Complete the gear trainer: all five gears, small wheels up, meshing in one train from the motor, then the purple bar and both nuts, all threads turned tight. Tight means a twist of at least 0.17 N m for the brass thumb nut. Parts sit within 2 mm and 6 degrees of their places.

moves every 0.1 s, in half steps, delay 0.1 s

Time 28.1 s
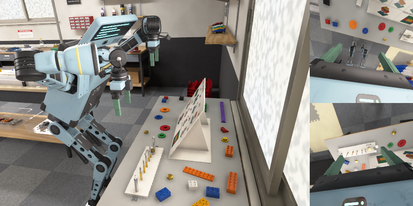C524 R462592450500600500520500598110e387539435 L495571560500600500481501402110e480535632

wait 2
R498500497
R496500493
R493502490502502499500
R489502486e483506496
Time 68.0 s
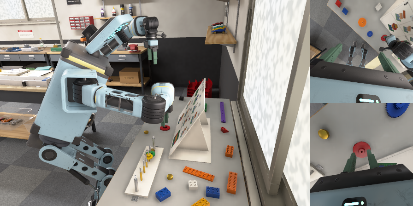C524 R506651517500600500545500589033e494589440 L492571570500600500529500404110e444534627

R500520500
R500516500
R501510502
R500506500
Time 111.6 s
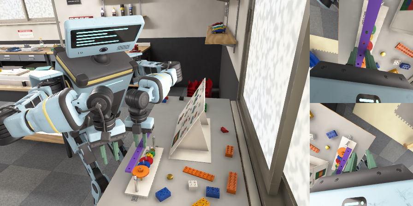C524 R459611391500600500412500453027e383574391 L479631436500600500597500477023e516570503

hold
hold
L504500500
L509502499
L512504497
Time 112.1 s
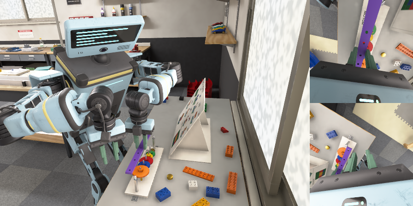C524 R459611391500600500412500453027e383574391 L480632436500600500597500477023e516571503

L512504497
L511504498
L511502498499500498500
L511502498
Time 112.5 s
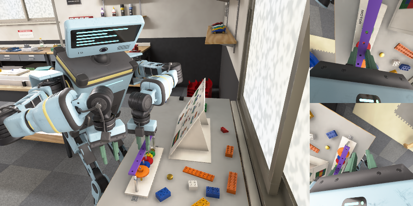C524 R459611391500600500412500453027e383574391 L482633436500600500597500477023e517571504

L511504498
L508504497
L506504498
L502504499
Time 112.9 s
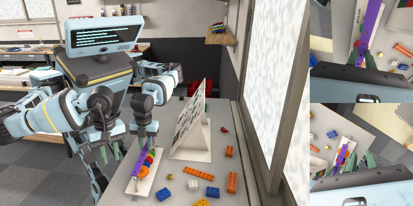C524 R459611391500600500412500453027e383574391 L484634435501600500597499478023e517572504

L500506500
L500508500
L500508500
L500508500
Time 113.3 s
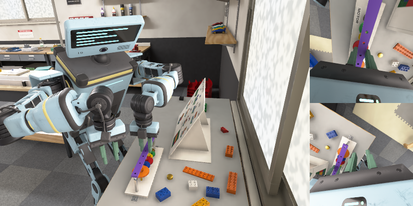C524 R459611391500600500412500453027e383574391 L485635435501600500597499477023e517573504

L500510500
L500510500
L500510500
L500510500
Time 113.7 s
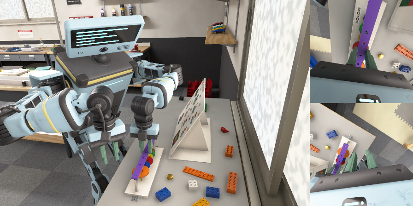C524 R459611391500600500412500453027e383574391 L485637435501600500597499477023e517574504

L500510500
L500510500
L500508500
L500506500
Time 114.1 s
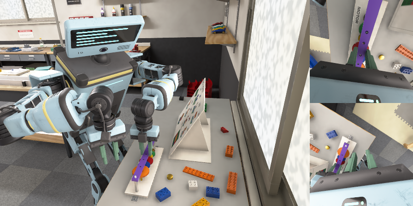C524 R459611391500600500412500453027e383574391 L485639435501600500597499477023e517575504

hold
hold
L500500500
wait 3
L500500500500500500511
hold
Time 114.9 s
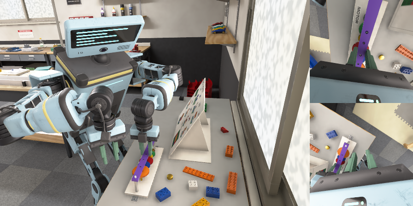C524 R459611391500600500412500453027e383574391 L485639435501600500597499477024e517575504

hold
hold
L500494500
L502474503
R507502503500500500508 L508454516
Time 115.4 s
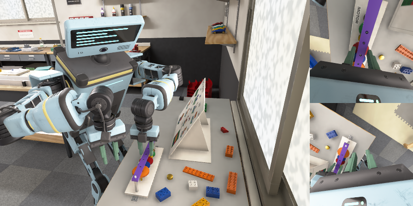C524 R459611391500600500412500453027e383574391 L485639435501600500597499477034e517575504

R527510516500498500500 L520446546
R552518528500496500500 L533450576
R578526543500492500500 L543462596
R595530551500486500500 L547476605
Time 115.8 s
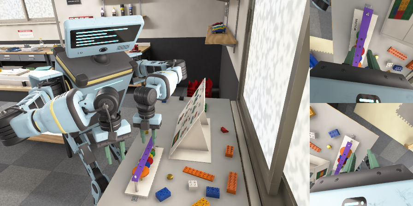C524 R464613394500600500412500452035e389575392 L489628444501600500597499477034e525568512

R600534555500480500500e594508527 L546484608
R600538555500478500500e594508535 L546488608
R599546553499478498500e593514540 L546488608
R595558551499478498500e587522546 L547488610e536492615
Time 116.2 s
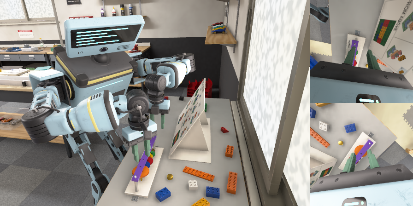C524 R488622407499600500421500439035e415578400 L500624471501600499597499478034e541566540

R584570545499478498500 L547488610e529494622
R569580536499482498500 L546490608e519496626
R544584524500486500500 L546490608
R525574513502492499500 L546488608
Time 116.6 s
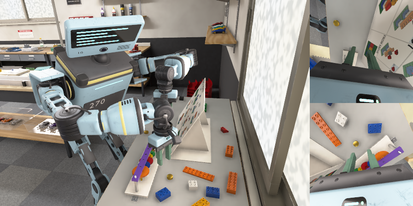C524 R504636416499600500430500428035e427583408 L509621492500600499597500478034e545565560

R512556504501496497500 L547488610
R503540501 L547490610
R500518500 L547488610
L547488610e453520626
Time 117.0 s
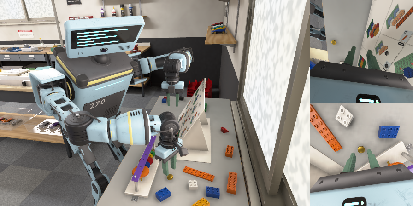C524 R508648418500600501433500425035e430590411 L519619515500600499597500477034e542568589

L545488607e446522619
L542490602e440524599
L538492588
L531494570
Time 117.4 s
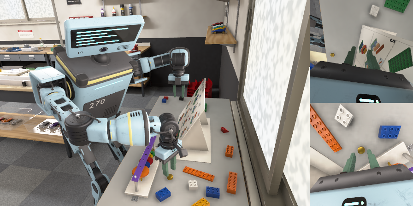C524 R508649418500600500433501426035e430590411 L529616538500600499597500477034e531573615

L524494551
L515496533
L507498515
L502500503
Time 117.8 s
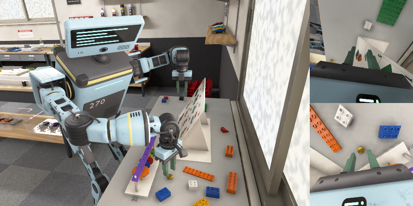C524 R507649418500600500433500426035e430590411 L534615550500600500597500477034e523577624

hold
L500500500
hold
hold
R501500502
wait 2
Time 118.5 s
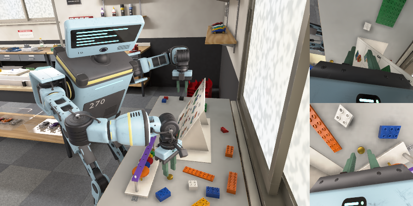C524 R508649418500600500433500426035e430590411 L534615551500600500597500477034e522577625

R500512500
R500524500
R500528500
R500526500
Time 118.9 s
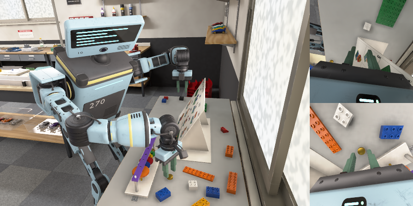C524 R508652418500600500433500426035e431592412 L534615551500600500597500477034e522577625

R500522500
R500516500
R500510500
R500506500
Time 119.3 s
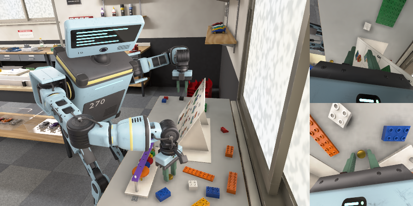C524 R508656418500600501433501426035e431594412 L534615551500600500597500477034e522577625

R500504500
hold
hold
R500500500500500500478
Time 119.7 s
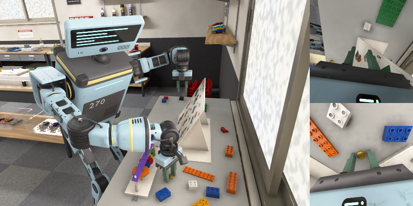C524 R508657418500600500433500426035e431595412 L534615551500600500597500477034e522577625

hold
hold
hold
hold
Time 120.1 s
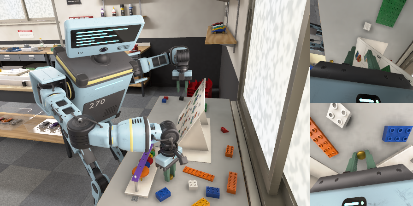C524 R508657418500600500433500426024e431595412 L534615551500600500597500477034e522577625

hold
R501472502
R500442500e502464492
R494412494500496500500
R481396489500492500500
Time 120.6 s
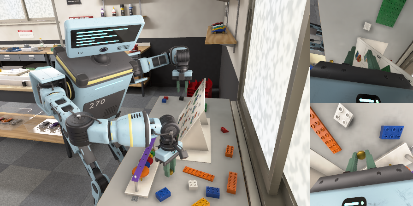C524 R508649418500600500434500425024e431591411 L534615551500600500597500477034e522577625

R458400475500486500500
R433418460501482502500
R414452448501480502500e419474448
R404484443500480500500
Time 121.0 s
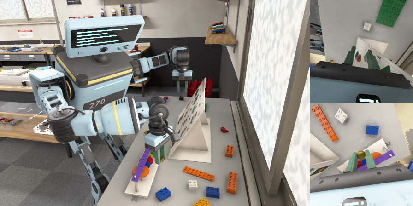C524 R497629411501600500442500418024e422581404 L534615551500600500597500477034e522577625

R409504447501484502500
R426510455501488502500
R452518469
R472522482498498501500
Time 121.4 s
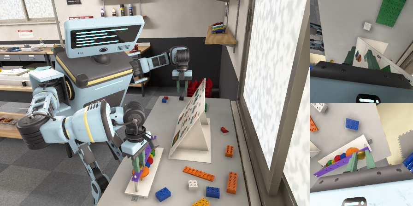C524 R479630400500600500452501412024e403581395 L534615550500600500597500477034e522577625

R488514493498498501500
R497504499
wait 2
R500502500
R498506501
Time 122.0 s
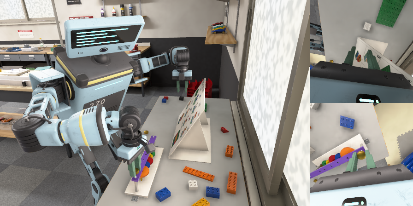C524 R476632399500600500453500412024e399583394 L534615551500600500597500477034e523577625

R497508499
R497508499
R498508501
R498508501
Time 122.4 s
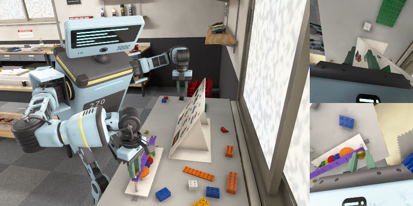C524 R476634399500600500453500412024e399583394 L534615551500600500597500477034e523577625

R500508500
R500506500
R500506500
R500508500
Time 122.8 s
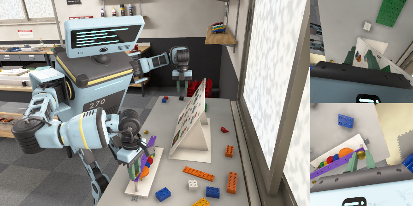C524 R476635399500600500453500412024e399584394 L534615551500600500597500477034e523577625

R500508500
R502508499
R502506499
hold
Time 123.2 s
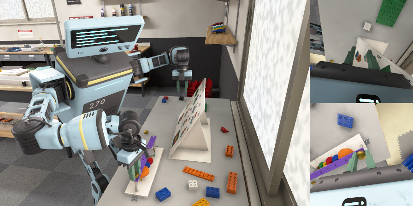C524 R476637399500600500453500412024e399585394 L534615551500600500597500477034e523577625

hold
R500506500500532500500
R500506500500568500500e500498500
R500506500500592500500
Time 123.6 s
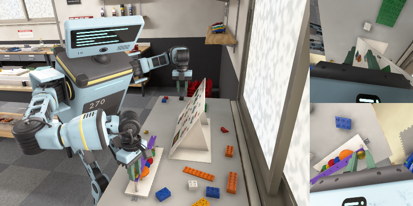C524 R476637399500600500439500421024e399585394 L534615551500600500597500477034e523577625

R500506500500606500500
R500506500500612500500
R500504500502614499500e500502500
R500504500502614499500 L500500500
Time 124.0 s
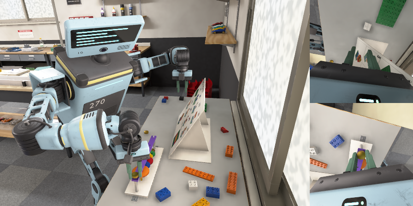C524 R476637399500600500401500488024e399586394 L534615551500600500597500477034e522577625

R500504500500614500500
R500504500501614502500
R498504501502616499500e500504500
R498504501500616500500
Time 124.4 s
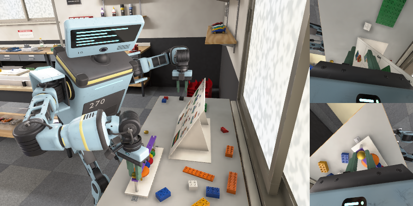C524 R476637399500600500434500575024e398587394 L534615551500600500597500477034e522577625

R498504501501614502500
R498504501503614501500e500504500
R498504501503614501500
R498504501501614502500
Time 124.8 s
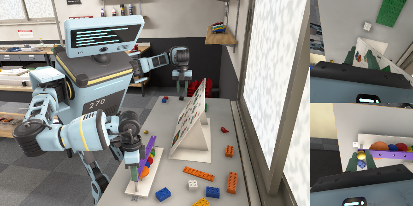C524 R476637399500600500503500600024e399587394 L534615551500600500597500477034e522577625

R498504501501614502500
R498504501502614499500e500504500
R498502501502614499500
R499502503503616501500
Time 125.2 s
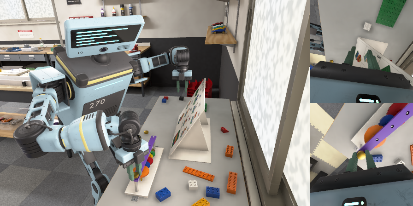C524 R476637399500600500578500563024e399588394 L534615551500600500597500477034e522577625

R499502503503614501500
R499502503500614500500e500502500
R499502503500614500500
R501502502502612499500
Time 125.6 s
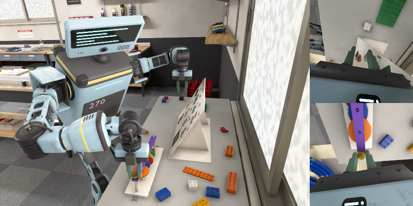C524 R476637399500600500598500481024e399590394 L534615551500600500597500477034e522577625

R501502502502610499500
R501502502502598499500e501506502
R501502502500574500510
R501502502500512500507
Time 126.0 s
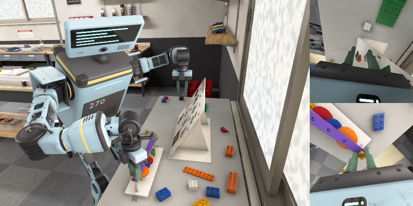C524 R476637399500600500558500418024e399591395 L534615551500600500597500477034e522577625

R501502502500450500500
R500498500500410500500
R499498498500392500500e498488497
R499498498500386500500
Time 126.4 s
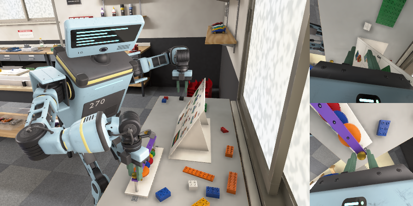C524 R476637400500600500586500449031e399592395 L534615551500600500597500477034e522577625

R500498500500384500500
R500498500500382500500e499490498
R500500500500384500500
R500500500500384500500
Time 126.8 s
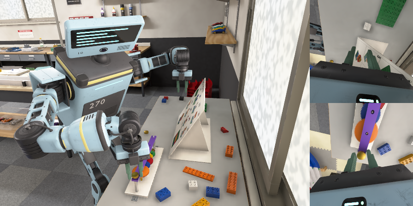C524 R476637399500600500594500534031e399589394 L534615551500600500597500477034e522577625

R500500500500384500500e497494499
R500500500500384500500
R500500500500384500500
R500500500500384500500e499490498
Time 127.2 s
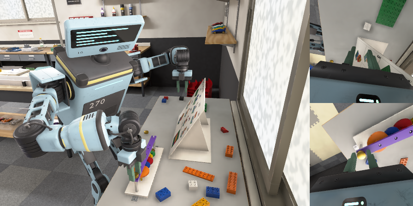C524 R476637400500600500534500594031e399588394 L534615551500600500597500477034e522577625

R500500500500384500500
R500498500499384498500
R500500500499382498500
R499500498498382501500e500492500
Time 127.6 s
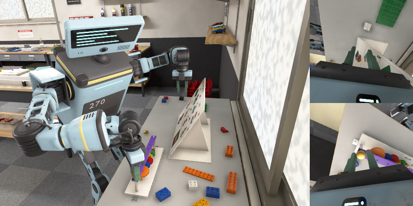C524 R476636400500600500449500586031e399587394 L534615551500600500597500477034e522577625

R500502500498384501500
R501500502500384500500
R500500500500386500500e502494499
R500498500500400500500
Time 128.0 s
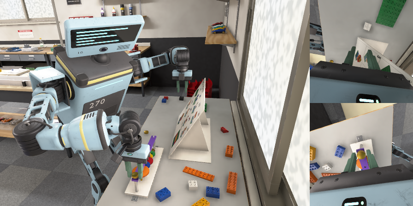C524 R476637400500600500401500514031e399586394 L534615551500600500597500477034e522577625

R500500500500426500482
R500500500500488500500
R500500500500550500500
R500500500500590500500e497498499
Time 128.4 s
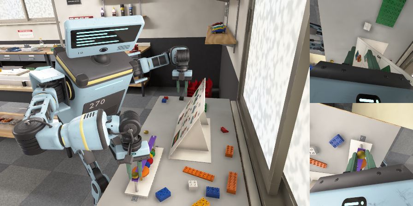C524 R476637400499600500401499483024e399585394 L534615551500600500597500477034e522577625

R500500500500608500500
R500500500500616500500
R500500500500616500500
R500500500500616500500e496504500
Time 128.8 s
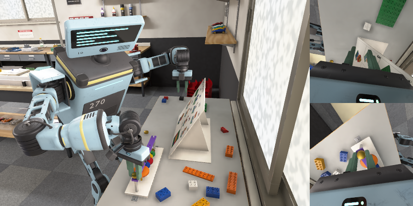C524 R476637400499600500420499561024e399586394 L534615551500600500597500477034e522577625

R500500500500616500500
R498500501500616500500e497502499
R498500501500618500500
R498500501500616500500
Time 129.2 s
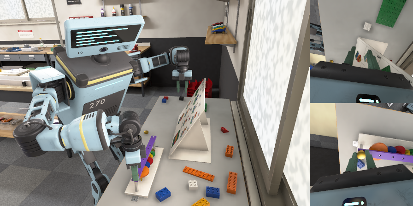C524 R476637399500600500496500600024e399587394 L534615551500600500597500477034e522577625

R498500501500616500500e500502500
R498500501500616500500
R498500501500616500500
R498500501501616502500
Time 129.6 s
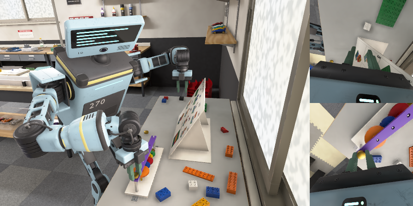C524 R476637399500600500575500566024e399588394 L534615551500600500597500477034e522577625

R499500503501616502500e501504502
R499500503500618500500
R499500503500616500500
R499500503502616499500e500504500
